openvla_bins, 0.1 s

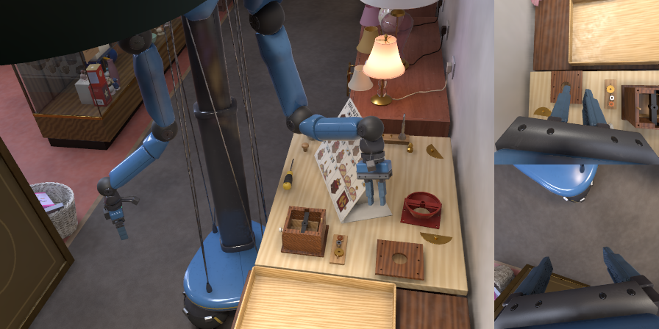R -507 259 2014, 10 78 61, 33 55 -76, 94. L 395 110 1509, 13 97 20, -87 2 49, 26. Base. Camera 2111, -10 -78 -61

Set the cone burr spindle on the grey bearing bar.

128 128 128 128 128 128 255 144 118 126 130 132 124 70 128 128 128
